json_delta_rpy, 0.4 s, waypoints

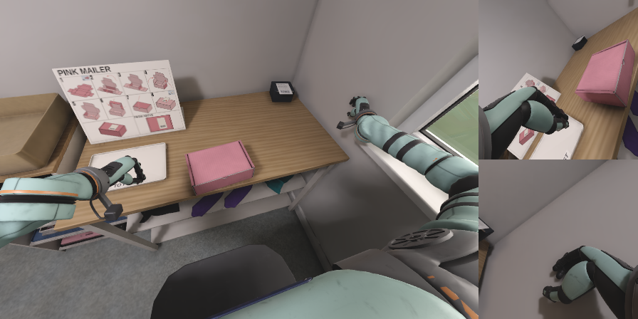R 552 -659 966, 60 -40 -69, 58 -37 73, 26, tips 13 18 104, 18 61 105, 5 53 103. L 410 167 979, 19 -8 -98, -89 41 -21, 0, tips 12 -33 105, 18 -40 105, 4 -41 105. Base. Camera 127 -17 1370, 56 -19 -80, -28 -96 4

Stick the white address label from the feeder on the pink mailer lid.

{"right": {"position": {"x": 0.5, "y": -7.2, "z": -1.9}, "rotation": {"roll": 0.7, "pitch": 0.2, "yaw": -0.4}, "grip": 0.49, "thumb": {"thumb_x": -0.4, "thumb_y": -0.7, "thumb_z": 0.3}, "index": {"index_x": 0.0, "index_y": -0.3, "index_z": 0.5}, "middle": {"middle_x": -6.1, "middle_y": 26.5, "middle_z": 3.5}}, "left": {"position": {"x": 0.4, "y": -4.8, "z": 0.4}, "rotation": {"roll": 0.2, "pitch": 0.0, "yaw": 0.0}, "thumb": {"thumb_x": 1.0, "thumb_y": -4.1, "thumb_z": -1.9}, "index": {"index_x": 0.5, "index_y": -0.5, "index_z": 0.0}, "middle": {"middle_x": 0.0, "middle_y": 0.5, "middle_z": -0.9}}, "base": {"forward": -0.1, "left": -0.1, "turn_left": 0.0}}
